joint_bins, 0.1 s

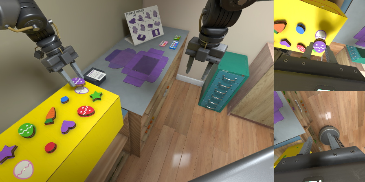R joints 142 48 -130 120 -75 28 28, 436 -367 349, 0 0 -100, -81 -59 0, 50. L joints 119 6 -133 70 -48 60 30, 584 80 311, -26 -26 -93, 72 -70 0, 40. Torso joints 758. Base. Head -18 47. Camera 125 -28 674, 65 -21 -73, -31 -95 0

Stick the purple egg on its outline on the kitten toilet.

128 129 128 128 128 128 127 116 128 128 128 128 128 128 128 82 128 128 128 128 128 128
